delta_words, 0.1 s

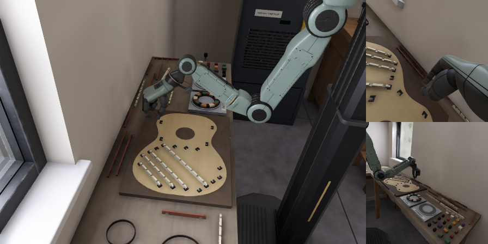R -84 752 996, -6 100 -2, -97 -6 -22, 3, tips 20 40 148, 21 72 150, 8 52 89, -13 48 79. Base. Camera 865, 3 61 79, 100 -5 0

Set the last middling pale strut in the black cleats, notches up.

R right 0t500500500i499499500m500499500r500500500 B489500500
